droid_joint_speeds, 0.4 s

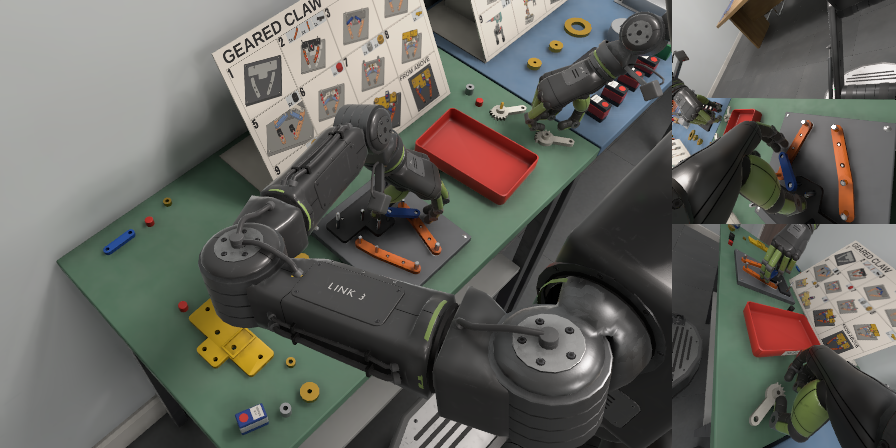R joints 67 93 -101 112 117 -29 -61, 330 -363 28, 1 3 -100, 61 79 4, 12, tips 18 28 106, 17 66 108, 6 43 74, -10 40 66, -21 39 60. L joints 75 20 -95 93 99 -62 -65, 383 -28 45, 17 4 -99, 64 76 14, 71, tips 15 -1 125, 24 -87 126, 6 -88 125, -10 -40 66, -21 -39 59. Torso joints 386. Base. Camera 16 492 915, 40 -40 -82, -70 -71 0

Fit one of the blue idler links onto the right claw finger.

[0.00, 0.00, 0.00, 0.00, 0.00, 0.00, 0.00, 0.87, 0.000, 0.000, 0.000, 0.000, 0.000, 0.000, 0.000, 0.000, 0.000, 0.000, 0.000, 0.000, 0.000, 0.000, 0.000, 0.06, -0.04, -0.05, 0.06, -0.12, -0.02, 0.11, 0.30, 0.000, -0.005, -0.002, 0.000, 0.000, 0.000, 0.000, 0.000, 0.000, 0.000, 0.000, 0.000, 0.000, 0.000, 0.000, 0.000, 0.000, 0.000, 0.000]
